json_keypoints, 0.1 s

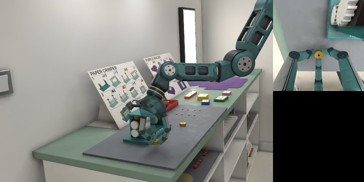R 563 119 908, 0 0 -100, -82 -57 0, 23, tips 0 -18 152, 18 10 152, -17 10 152. Base. Camera 560 1089 1277, 6 -98 -19, -100 -4 -7
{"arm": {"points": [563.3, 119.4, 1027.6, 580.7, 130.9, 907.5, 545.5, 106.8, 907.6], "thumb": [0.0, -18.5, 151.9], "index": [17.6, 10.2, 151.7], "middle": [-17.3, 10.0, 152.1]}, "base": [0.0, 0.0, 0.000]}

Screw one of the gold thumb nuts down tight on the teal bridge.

{"arm": {"points": [565.9, 113.7, 1056.8, 576.3, 121.8, 936.7, 555.1, 104.5, 936.8], "thumb": [0.0, -10.7, 148.3], "index": [8.1, 5.2, 147.7], "middle": [-8.0, 4.6, 147.8]}}
